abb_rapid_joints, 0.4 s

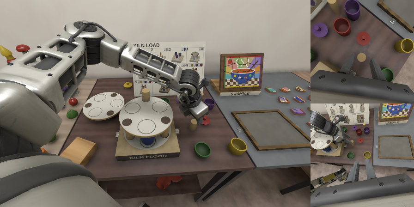R joints 113 73 -94 130 -79 59 9, 399 -166 275, 41 50 -77, 77 -64 -1, 19. L joints 97 34 -113 105 -107 54 48, 487 84 80, 33 -20 -92, -50 -86 0, 47. Torso joints 372. Base. Head 32 43. Camera 111 44 471, 63 39 -68, 53 -85 0
T_ROB_R: MoveAbsJ [112.6,72.9,-94.3,130.1,-79.2,59.3,9.1], vmax, fine, tool0;
T_ROB_R: g_MoveTo 19.3;
T_ROB_L: MoveAbsJ [96.9,33.9,-112.6,105.0,-106.6,54.0,48.0], vmax, fine, tool0;
T_ROB_L: g_MoveTo 46.6;
Set_torso [372.0];
Set_base [0.0,0.0,0.0];
Set_head [31.8,42.5];

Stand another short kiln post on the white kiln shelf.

T_ROB_L: MoveAbsJ [95.2,33.1,-113.0,103.7,-108.2,52.9,48.4], vmax, fine, tool0;
Set_head [31.9,42.4];
